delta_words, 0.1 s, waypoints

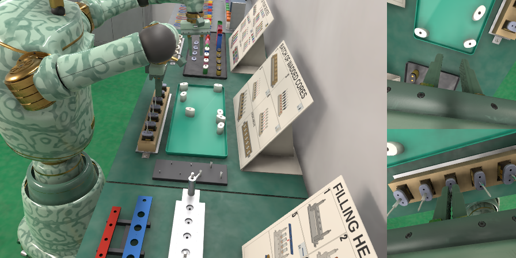R -95 587 992, -1 100 -2, -7 -2 -100, 5. L 37 509 1180, 8 99 -11, -100 8 0, 30. Base. Camera 678, 3 60 80, 100 -5 0

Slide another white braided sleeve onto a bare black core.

R down 2 tipaway 1 open 2 L up 1 B499500499
